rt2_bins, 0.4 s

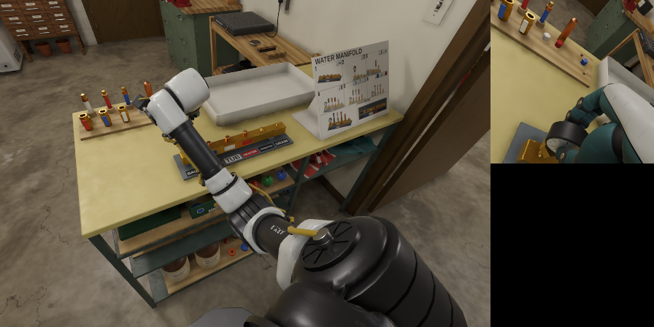R 556 -393 151, 5 -2 -100, 86 -51 5, 17, tips 16 30 124, 23 62 125, 6 62 125, -11 43 56, -22 42 51. Base. Head -50 44. Camera 76 -67 605, 41 -55 -72, -76 -64 5

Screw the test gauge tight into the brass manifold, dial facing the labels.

0 126 126 119 128 128 130 247 128 128 128 128 128 128 128 128 128 128 128 128 128 128 128 128 128 128 128 128
